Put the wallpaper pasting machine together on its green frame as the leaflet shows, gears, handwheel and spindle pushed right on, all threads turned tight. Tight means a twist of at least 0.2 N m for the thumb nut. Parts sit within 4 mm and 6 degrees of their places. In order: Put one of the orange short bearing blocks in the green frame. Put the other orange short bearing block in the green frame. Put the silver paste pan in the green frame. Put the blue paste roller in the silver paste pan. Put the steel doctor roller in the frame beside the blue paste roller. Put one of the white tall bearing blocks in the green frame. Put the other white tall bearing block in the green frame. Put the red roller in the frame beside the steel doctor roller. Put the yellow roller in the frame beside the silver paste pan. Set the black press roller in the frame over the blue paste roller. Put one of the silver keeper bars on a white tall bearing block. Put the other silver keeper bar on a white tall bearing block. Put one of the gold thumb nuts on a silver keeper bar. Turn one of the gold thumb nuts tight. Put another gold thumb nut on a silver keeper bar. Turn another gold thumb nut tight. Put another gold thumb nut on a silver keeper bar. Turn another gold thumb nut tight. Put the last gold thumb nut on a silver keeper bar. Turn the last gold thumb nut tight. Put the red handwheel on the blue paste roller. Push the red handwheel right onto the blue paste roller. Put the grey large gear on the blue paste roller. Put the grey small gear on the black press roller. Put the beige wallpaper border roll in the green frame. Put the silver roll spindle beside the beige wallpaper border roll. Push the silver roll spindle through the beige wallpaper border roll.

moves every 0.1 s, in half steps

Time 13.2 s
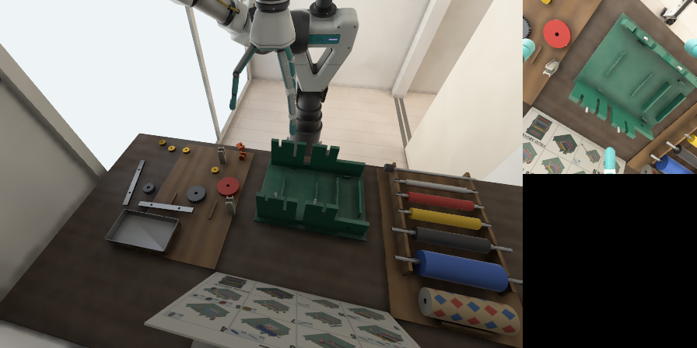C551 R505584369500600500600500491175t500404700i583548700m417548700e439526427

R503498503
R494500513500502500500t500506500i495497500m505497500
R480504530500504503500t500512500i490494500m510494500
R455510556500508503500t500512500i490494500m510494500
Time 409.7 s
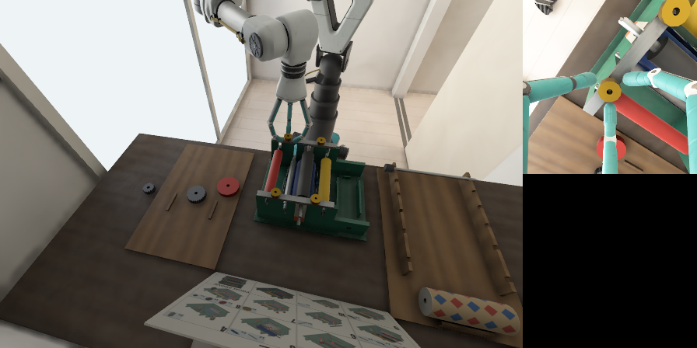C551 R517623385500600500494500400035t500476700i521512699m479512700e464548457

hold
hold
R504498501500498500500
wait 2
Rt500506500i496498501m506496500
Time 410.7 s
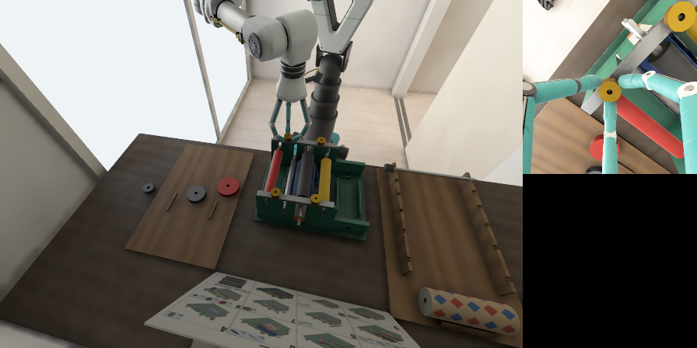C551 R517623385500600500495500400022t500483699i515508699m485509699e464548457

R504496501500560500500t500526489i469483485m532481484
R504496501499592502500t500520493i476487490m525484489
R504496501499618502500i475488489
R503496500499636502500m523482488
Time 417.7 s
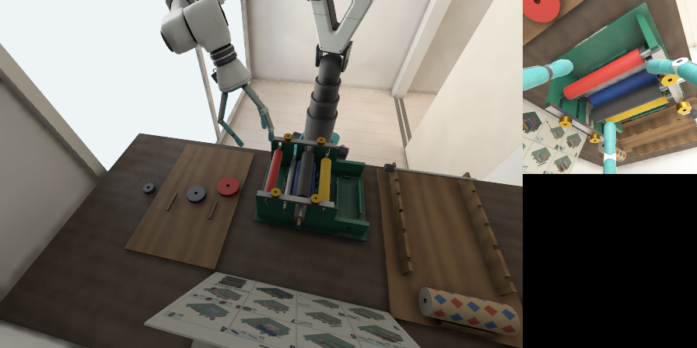C551 R492611373537589473591472532094t500446699i546527699m454527699e446551478

R351528448445466451500
R371552452454472459500
R404586461466482472500
R435614472477488484500
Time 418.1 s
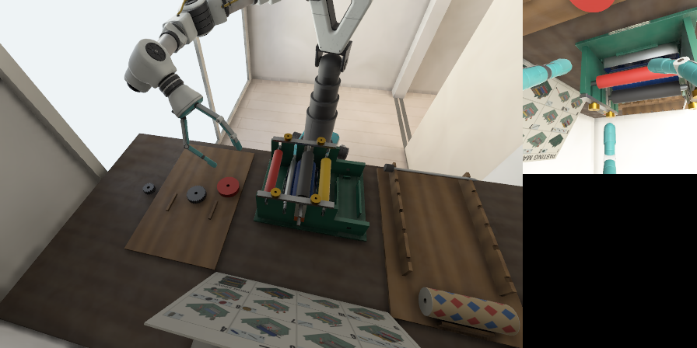C551 R472619365560570461577463552096t500446699i547527700m453527699e445570482

R463630482
R480628486
R498606490
R506580492
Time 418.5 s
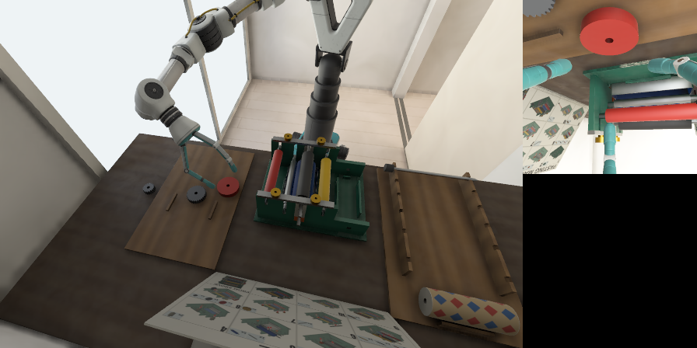C551 R469637362563567460575463555096t500446699i547527700m453527699e451581477

R509546495
hold
hold
hold
R503498503
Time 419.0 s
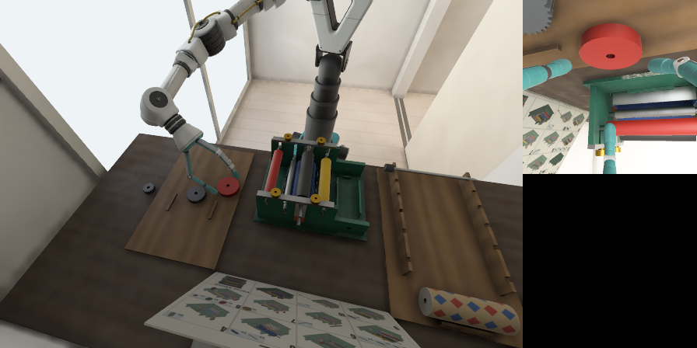C551 R470643362562567460575463555096t500446699i547527700m453527699e453584476

hold
R504504501
R507516501
R511526499
R513532497
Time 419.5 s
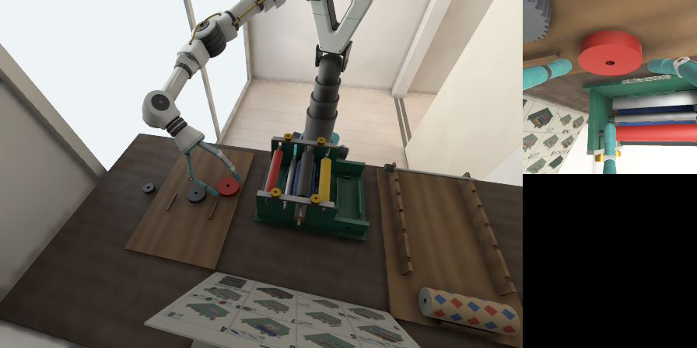C551 R470646361562567460575463555096t500446699i547527700m453527699e453585476

R511526496
R508516499
hold
hold
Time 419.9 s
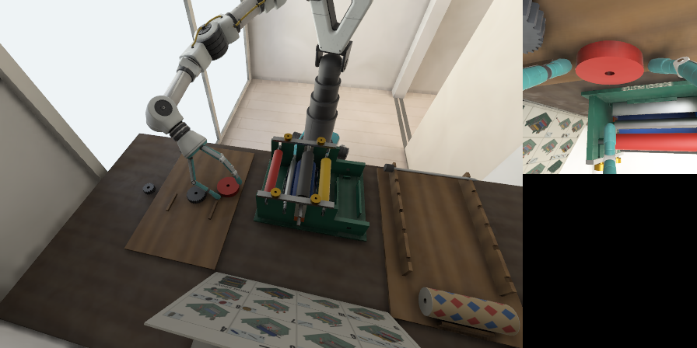C551 R471649361562567460575463555096t500446699i547527700m453527699e455587475

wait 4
R504496501
hold
hold
Rt500506500i495497500m505497500
Rt500511500i490495500m510494500
Rt500512500i490494500m511494500
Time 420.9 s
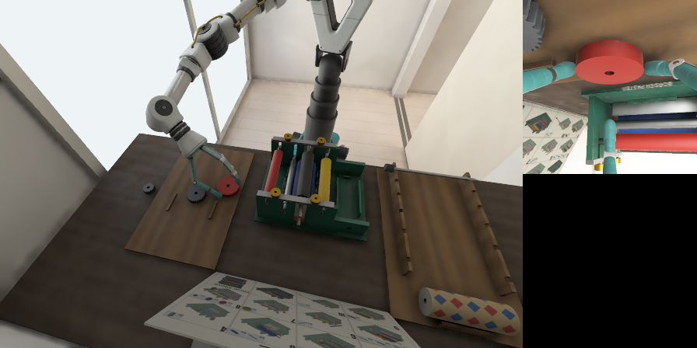C551 R471649361562567460575463555080t500454699i540524700m460523699e455587475

R503496503t500512500i490494500m511494500
Rt500503500i496497500m503498500
Rt500509498i486490497m510494498
Rt500516497i476483495m517490496
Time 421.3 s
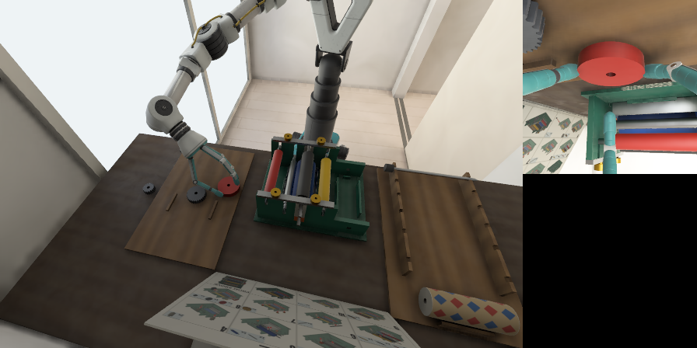C551 R471649361562567460575463555072t500456699i538525700m468518699e455587475

Rt500519496i475482494m519489495
Rt500524496i475477494m516491496
Ri479473494
Ri481471493m503498499
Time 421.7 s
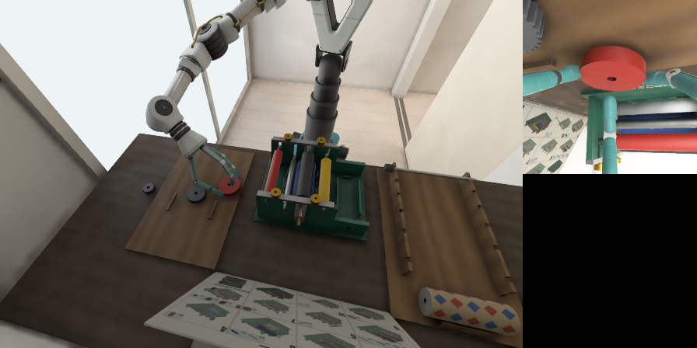C551 R471649361562567460575463555051t500459699i531529699m490506694e455587475

Ri482469493
hold
hold
R503476503i482469493
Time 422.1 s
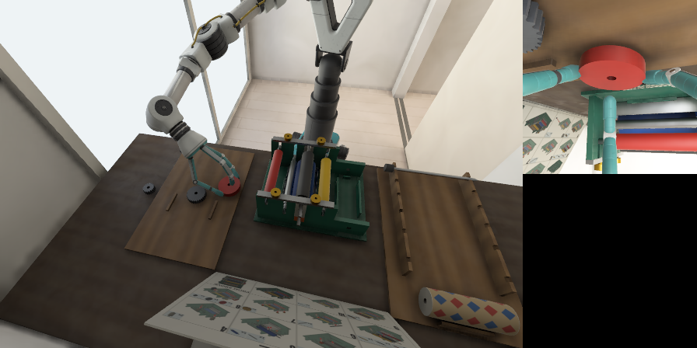C551 R471649361562567460575463555051t500459699i532528699m490506693e455587475

R503454503
R502426501i483468493
R504410501
R504386501
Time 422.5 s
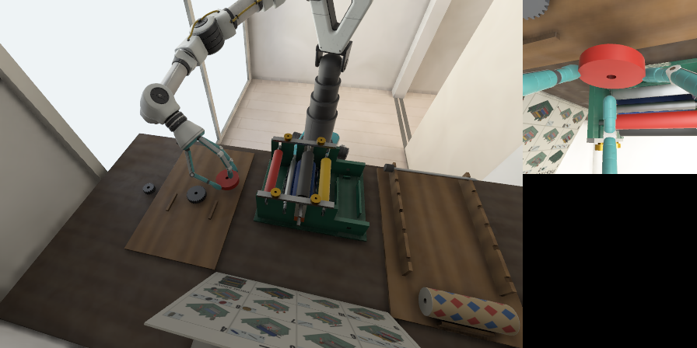C551 R471638361562567460575463555052t500458699i535526699m490506693e452583476

R504364501
R503346503
R505338504
R510344506499494504500
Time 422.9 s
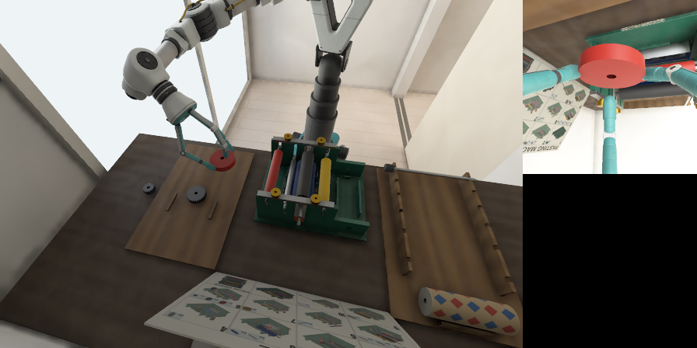C551 R471618361562567459575464555052t500458699i535526699m490506693e448573478

R522358511495488512500t499523496i481469493
R539384519491478524500e489428507
R555408528483470536500
R577438539477458549500
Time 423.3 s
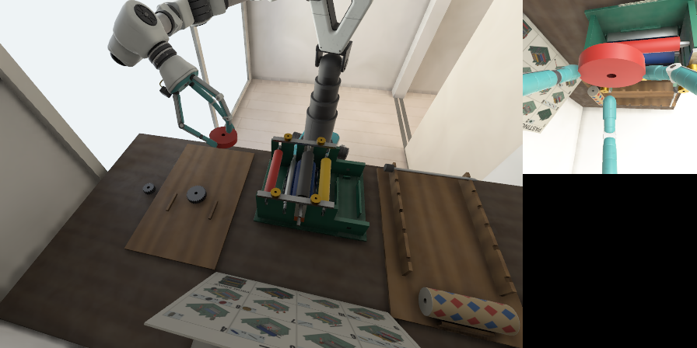C551 R477597364557573462572478566053t500458699i537525700m490506693e446561479

R592462546474448559500
R604480551472442568500
R608488554469438571500
R611492557468438572500
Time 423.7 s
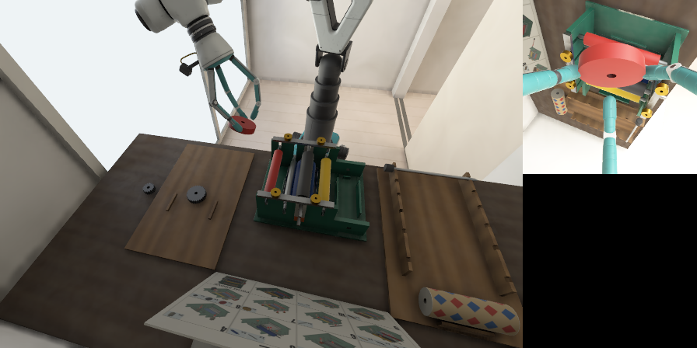C551 R491594372539585465549514586053t500458699i537525700m490506693e443552482

R612494560468436572500
R612496560469436574500
R612496560468436575500
R612496560468438575500
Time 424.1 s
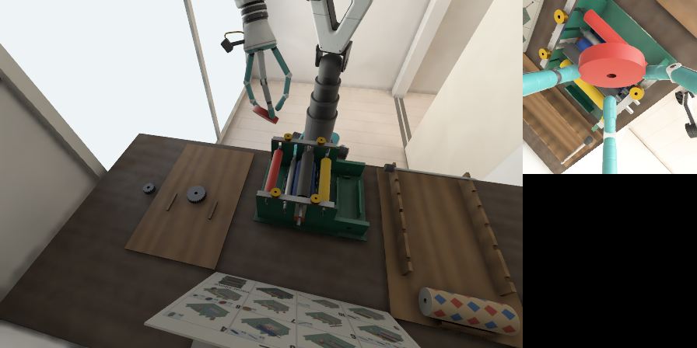C551 R508594381515589458505542591053t500458699i537525700m490506693e444543483

R610498561468438572500e526434478
R610500561468438572500
R609502563469438574500
R605510562471440569500
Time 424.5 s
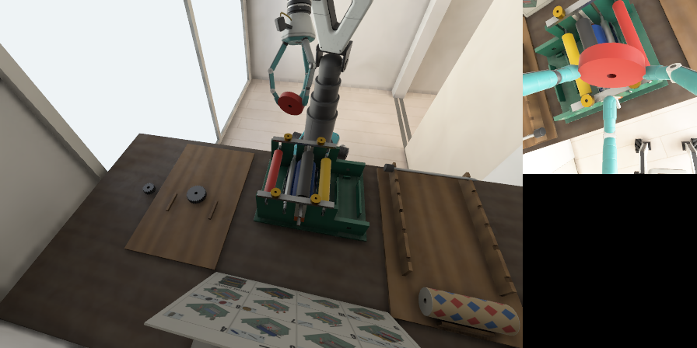C551 R522594389498584445462550578053t500458699i537525700m490506693e450532477

R596520557473444566500
R579542548476452556500
R564566538481462544500
R545598527488474529500e543526442
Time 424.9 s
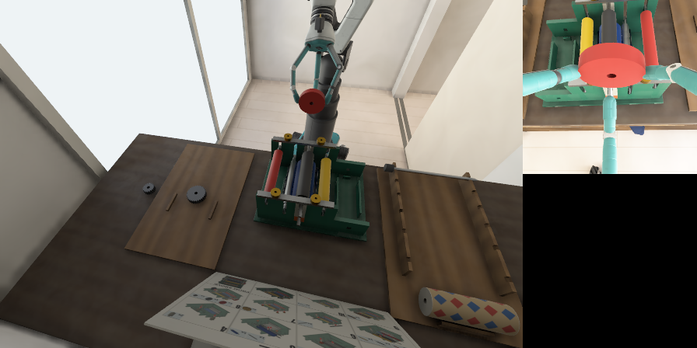C551 R536601397489572431425539553053t500458699i537525700m490506693e459526468

R527624518493484518500
R515644510497492510500e524580450
R509652505e523596454
R505646504e514596465
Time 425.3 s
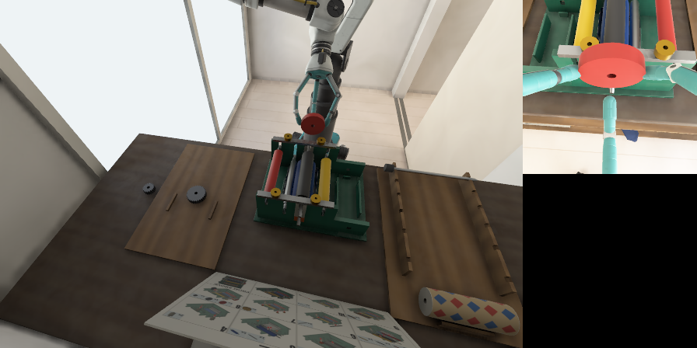C551 R538624398488569429420536548053t500458699i537525700m490506693e465537458

R503630503e511590475
R502606501e509576484
R503586500e507562488
R503570500e506550492
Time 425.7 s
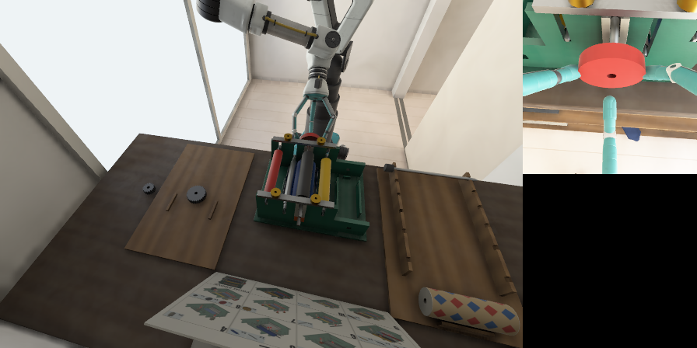C551 R538642398488569429420536549053t500458699i537525700m490506693e467550454

R501558498e507542495
R501538498
hold
hold
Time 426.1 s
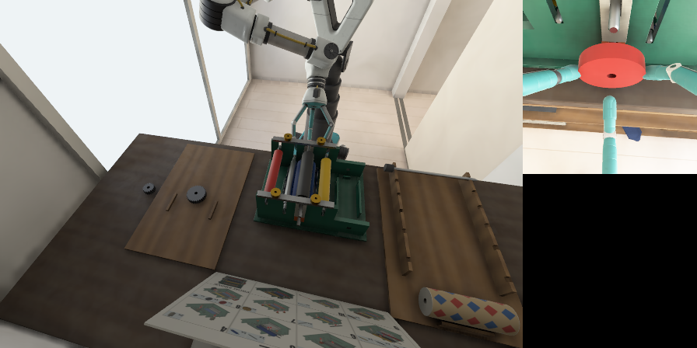C551 R538648397488569429420536548053t500458699i537525700m490506693e468555453

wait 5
R503498500
hold
hold
R506500502501506498500
R506500505504510498500
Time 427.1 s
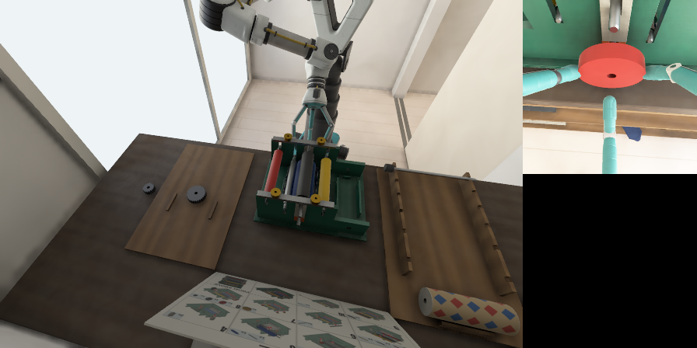C551 R538648397488569429420536549053t500458699i537525700m490506693e468556453

hold
hold
hold
hold
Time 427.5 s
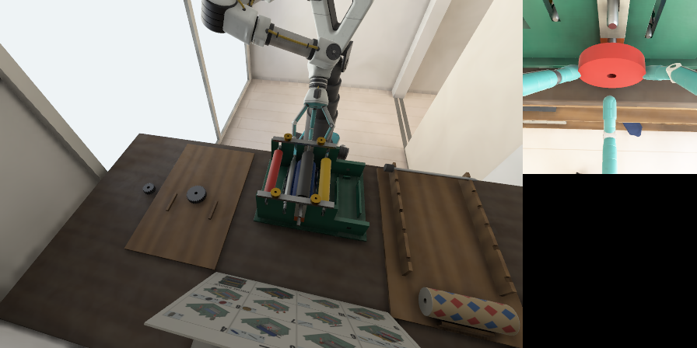C551 R538649398486571431423536553053t500458699i537525700m490506693e469556453

hold
R503498500
R501498498
R501498496
R501498493
R499498492
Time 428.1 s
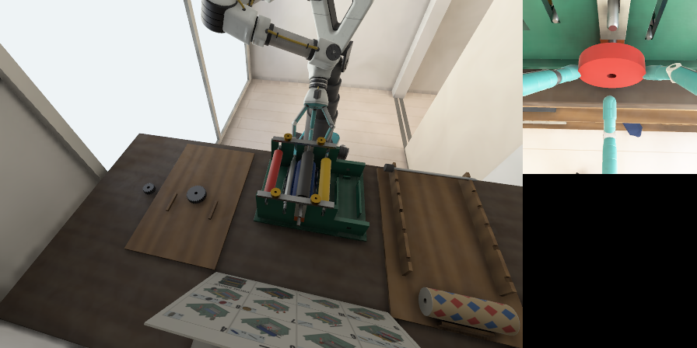C551 R538649397486571431423536553053t500458699i537525700m490506693e469556453

R499498492
R499498492
R499498492
R501498490
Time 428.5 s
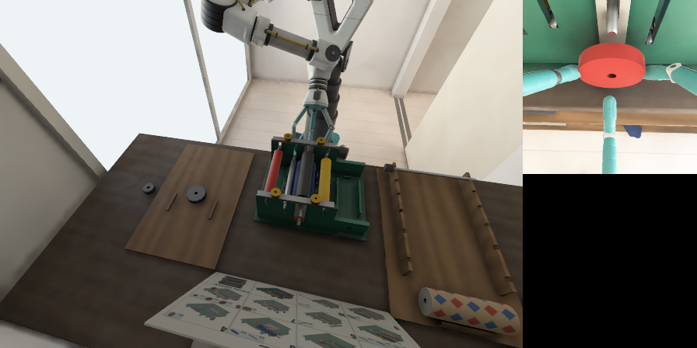C551 R537649396486571431423536553053t500458699i537525700m490506693e469556453

R499496489
R500496487
R499496486
R499498486t499522497i481469493
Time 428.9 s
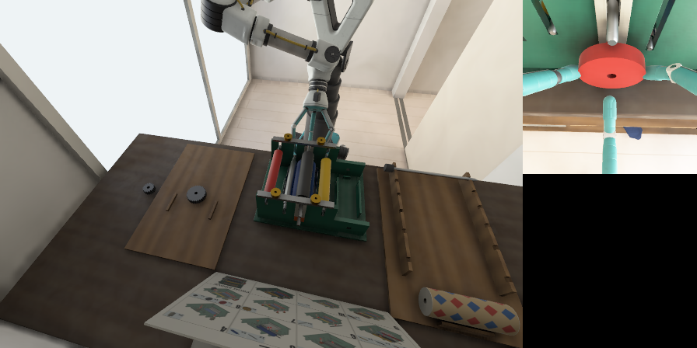C551 R537649394486571431423536553053t500458699i537525700m490506693e469556453

R499498486
R500498487
R501498490
R501496490
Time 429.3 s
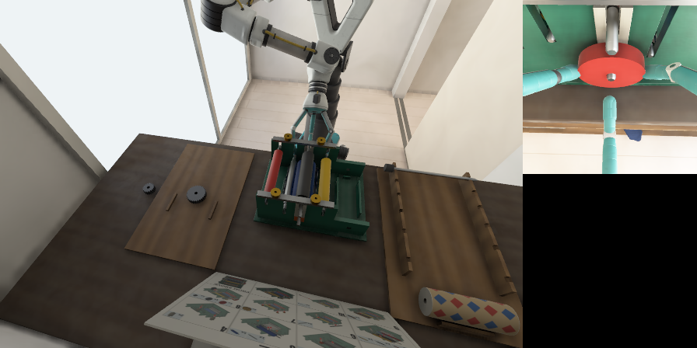C551 R536649391486571431423536553053t500458699i537524700m490506693e469556453

R501496493
R501496493
hold
hold
hold
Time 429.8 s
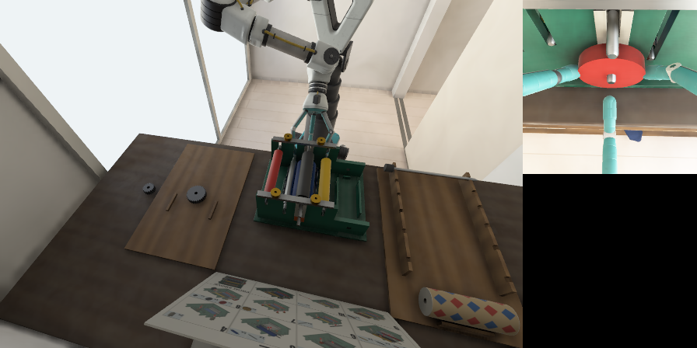C551 R536649390486571431423536553053t500458699i537525700m490506693e469556453

Rt500486500i512507500
hold
hold
R502500501t500491500i508505500
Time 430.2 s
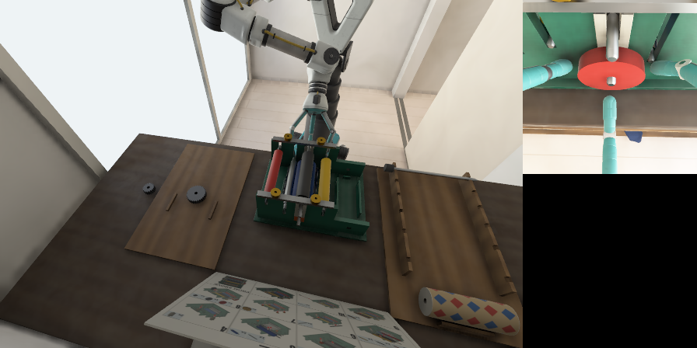C551 R536649390486571431423536553068t500446699i546531700m490506693e469556453

Rt500490500i507502500
Rt500491500i506500500
Rt500494500i503497500
R503498497500502500500t500499500i500495500
Rt500503500i497493500
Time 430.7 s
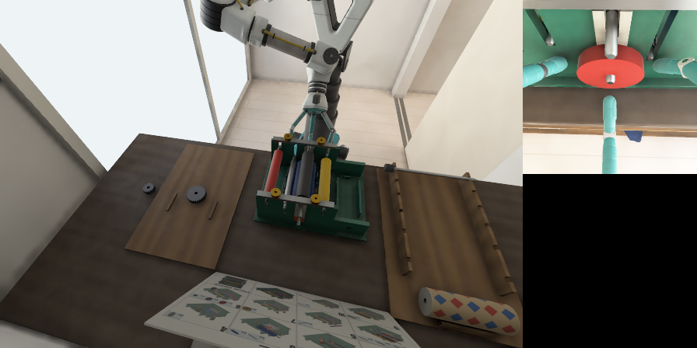C551 R536649390486571431423536552075t500440699i550532700m490506693e469556453

Rt500506500i495492500
hold
Rt500502500i501504500
Rt500499500i504509500
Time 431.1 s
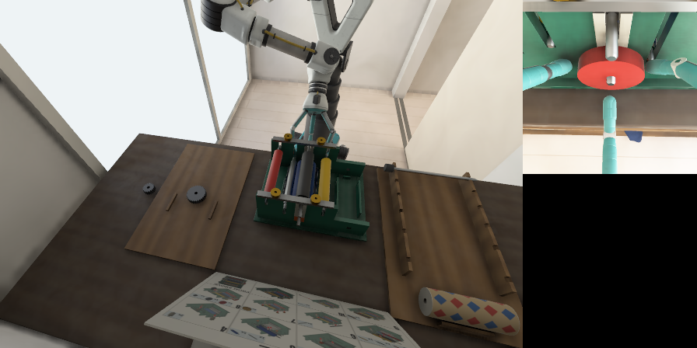C551 R536649390485571431423536553066t500446699i545526700m490506693e469556453

Rt500497500i506512500
R503490503t500496500i502502500
R503472505t500495500i499496500e497478503
R504448511t500495500e495462506
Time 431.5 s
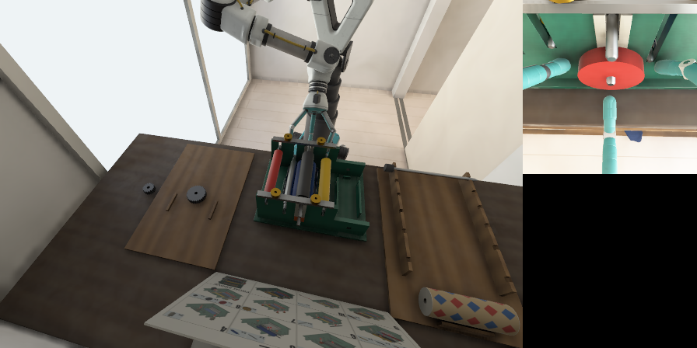C551 R536648390485571431423536553072t500443699i549533700m490506693e469555453

R506424515i498497500e488448511
R507404516t500501500e484436516
R507384514t500503500i500498500e482424521
R504376508t500503500e484420526
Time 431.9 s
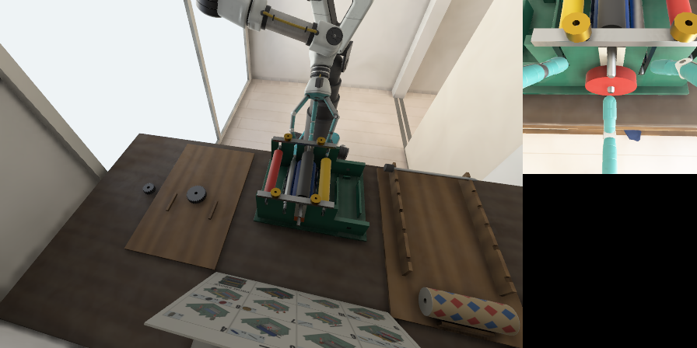C551 R537634392486571431423536553071t500442699i547530700m490506693e467545455

R503376505t500502500e487420528
R503394503i500499500e491432526
R504416501
R503444500
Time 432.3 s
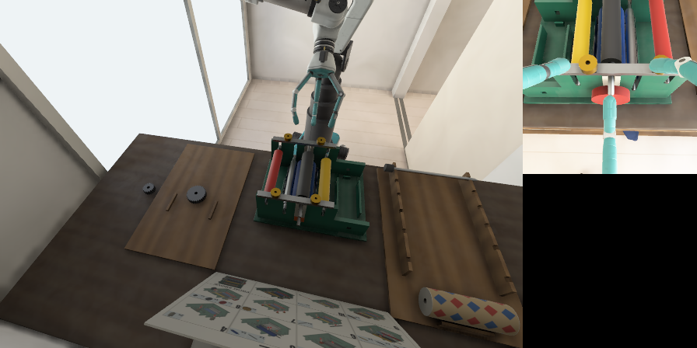C551 R537616393485571431423536553070t500444699i548528700m490506693e466533458

R503468500
hold
hold
hold
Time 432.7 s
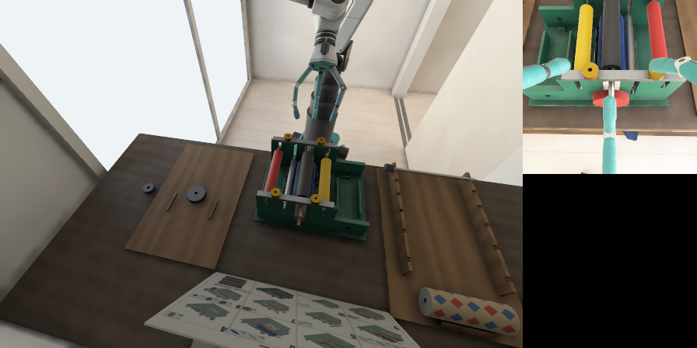C551 R537612393485571431423536553070t500444699i548528700m490506693e465531459

hold
B501500501
B508502506
B520505516
B534509528
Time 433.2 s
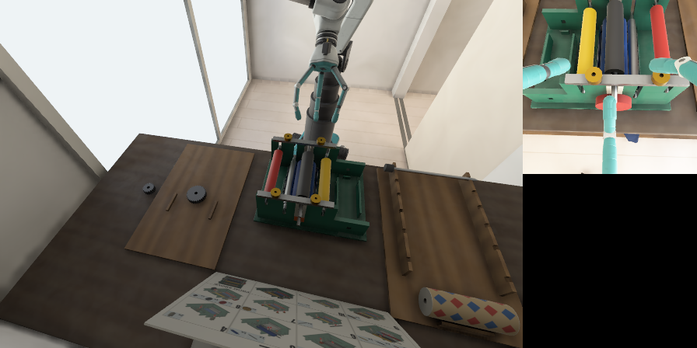C551 R538612391486571431422536552070t500444699i548528700m490506693e466531453

B546513538
B554515545
B558516548
B558516548
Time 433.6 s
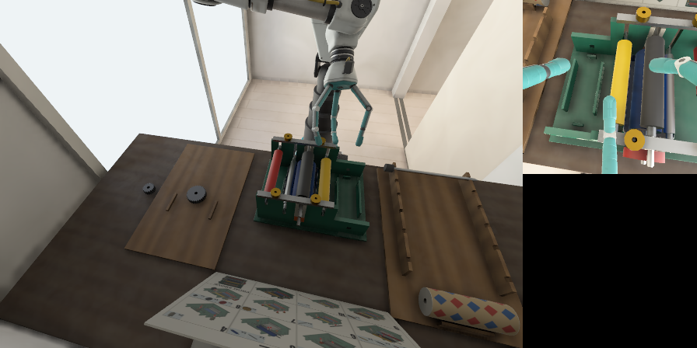C551 R550612363495571430416536541070t500444699i548528700m490506693e470531418

B554514545
B546512538
B534508528
B519505516
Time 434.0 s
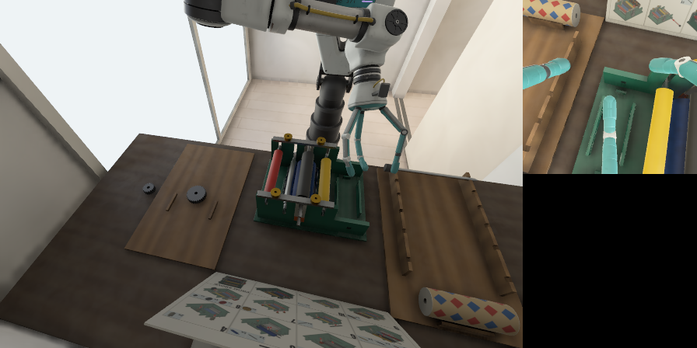C551 R563613341503571430412535532070t500444699i548528700m490506693e477531387

hold
hold
hold
hold
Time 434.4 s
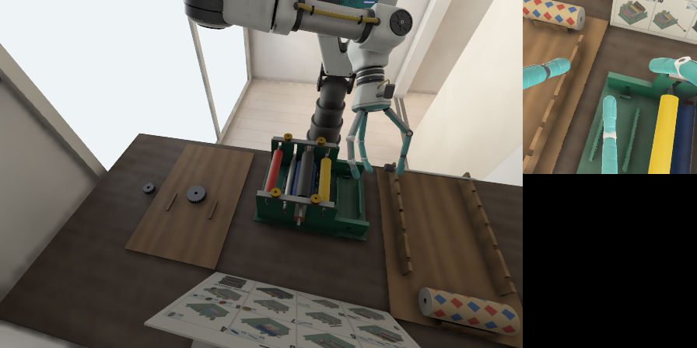C551 R564612340504571430412536531070t500444699i548528700m490506693e477531385

hold
hold
hold
hold
